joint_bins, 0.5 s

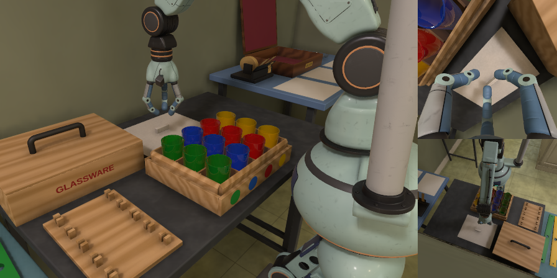R joints 2 31 102 1 40 -4, 490 -20 118, 0 0 -100, 100 1 0, 31, tips 0 -25 145, 20 11 145, -20 11 145. Torso joints 289. Base. Camera -26 707 482, 40 -79 -46, -89 -46 3

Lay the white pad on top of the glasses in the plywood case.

147 171 80 131 133 150 63 128 127 129 130 129 130 125 130 130 128 128 128 128
